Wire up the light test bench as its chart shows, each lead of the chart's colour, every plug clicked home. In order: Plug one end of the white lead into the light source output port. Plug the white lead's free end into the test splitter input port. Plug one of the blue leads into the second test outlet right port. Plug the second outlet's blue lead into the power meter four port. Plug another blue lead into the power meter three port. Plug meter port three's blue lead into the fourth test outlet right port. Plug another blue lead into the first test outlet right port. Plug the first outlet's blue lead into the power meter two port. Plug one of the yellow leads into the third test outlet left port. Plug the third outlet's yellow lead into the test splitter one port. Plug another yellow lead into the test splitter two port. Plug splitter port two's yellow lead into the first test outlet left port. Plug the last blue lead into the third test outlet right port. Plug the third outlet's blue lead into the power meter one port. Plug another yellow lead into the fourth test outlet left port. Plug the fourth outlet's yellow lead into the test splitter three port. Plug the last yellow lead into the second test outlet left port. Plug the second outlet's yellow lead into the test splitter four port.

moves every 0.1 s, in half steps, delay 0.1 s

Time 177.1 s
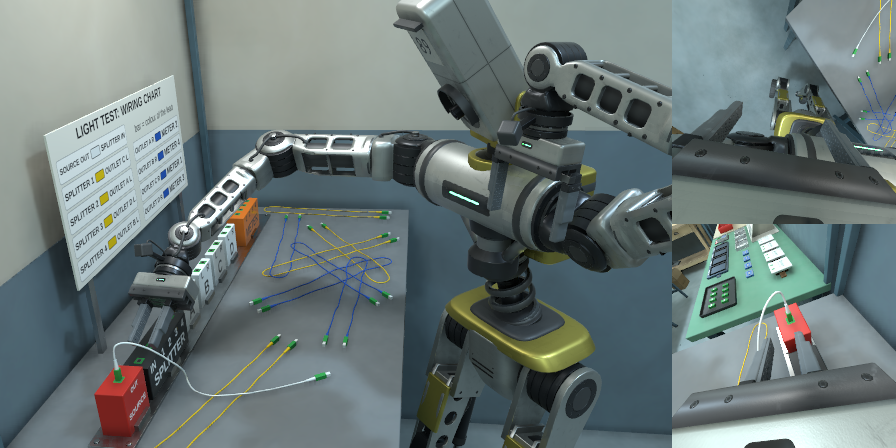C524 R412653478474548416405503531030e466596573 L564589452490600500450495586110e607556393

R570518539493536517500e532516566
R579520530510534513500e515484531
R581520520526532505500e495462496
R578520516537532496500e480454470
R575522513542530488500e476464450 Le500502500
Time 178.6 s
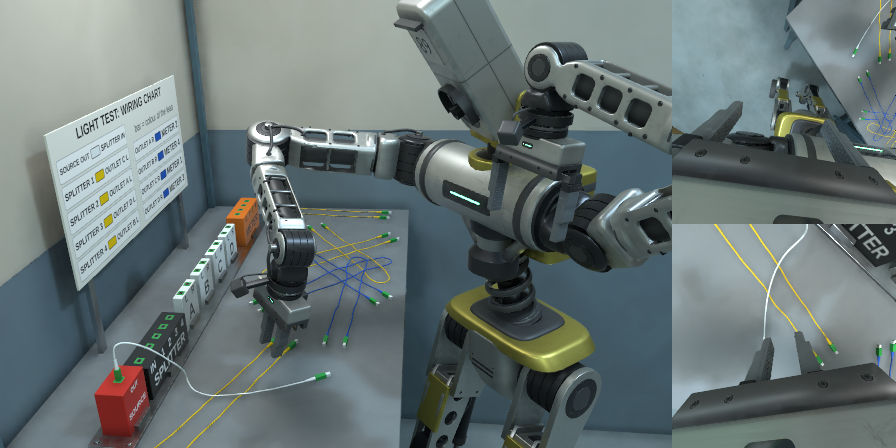C524 R466665489479597513444477579030e463585549 L564589451490600500450495586110e607556393

R550510504528524445500
R549510504525524443500
R544512504521524442500
R541514505517520440500e503540477
R539514506515518441500e505540478
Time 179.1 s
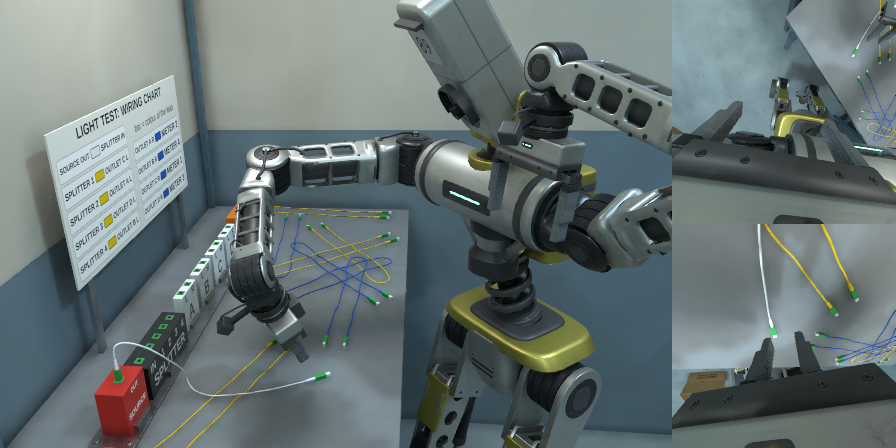C524 R478667490529590533451484586030e464595540 L564589451490600500450495586110e607556393

R537514505512516442500
R532516507509512449500
R524516506505508463500
R516512503504506476500
R510510502502502486500
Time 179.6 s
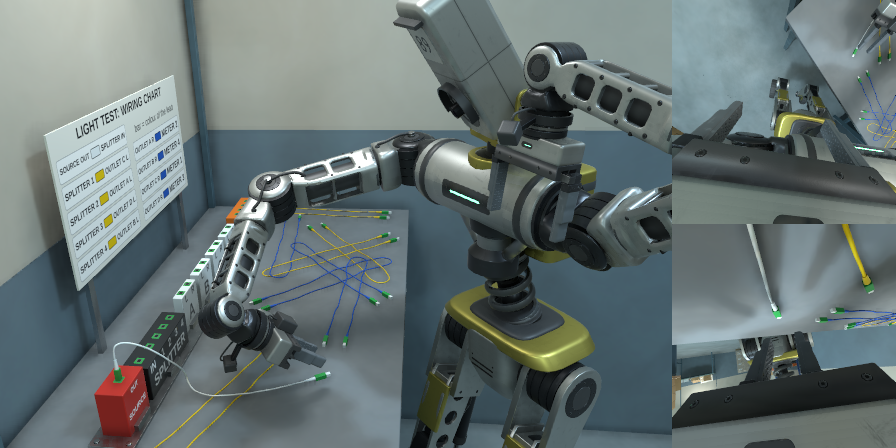C524 R487671491571562534458498591030e466608536 L564589451490600500450495586110e607556393

R504508502
hold
R500502500
hold
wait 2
R498516499500500500492
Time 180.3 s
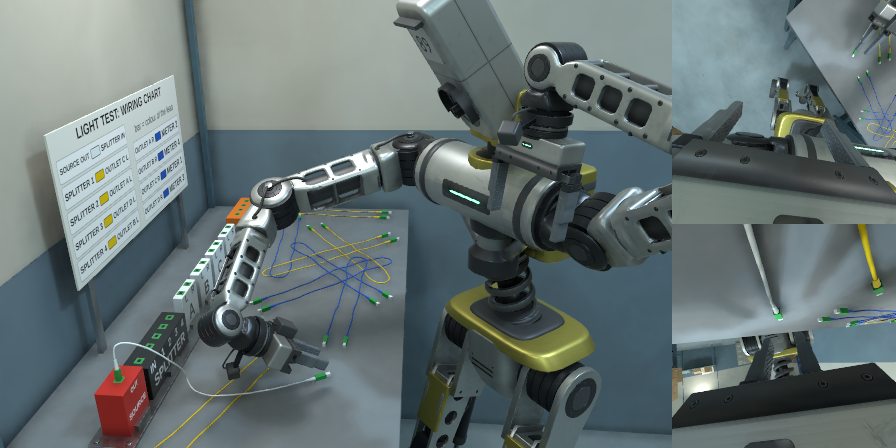C524 R488673491575557534459500591030e466611535 L564589451490600500450495586110e607556393

R497534497
R497538497
R498530499
R500518500
R500508500500500500478
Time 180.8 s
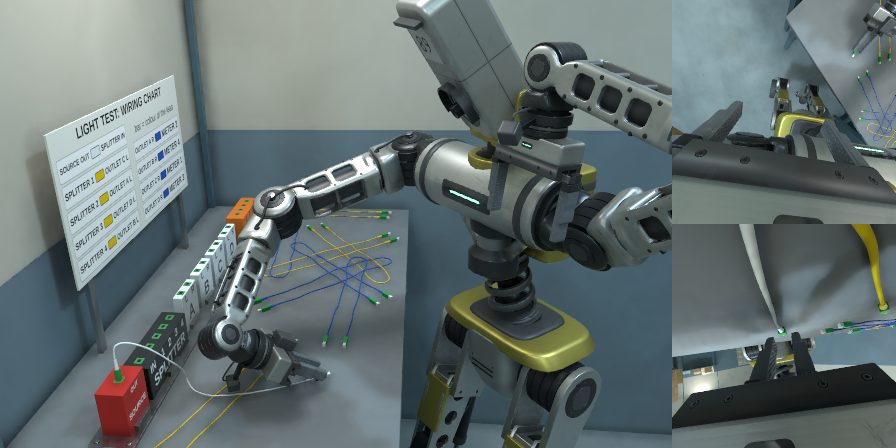C524 R488680491575557534459500591022e468615533 L564589451490600500450495586110e607556393

R500504500
hold
hold
R500500500
R500488500
R496470500498502504500
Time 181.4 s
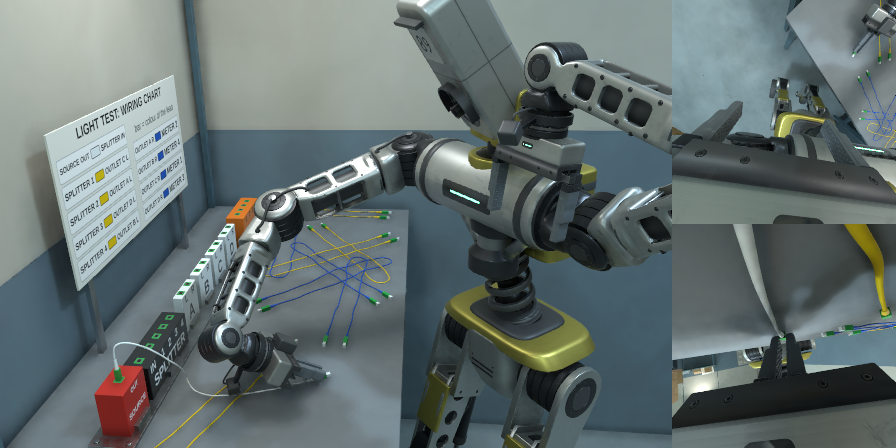C524 R488680491575557534459500591008e468616532 L564589451490600500450495586110e607556393

R476454494491508516500e479452532
R453446488485518529500
R433450484481524540500
R421458481478528545500
R413462480478528547500
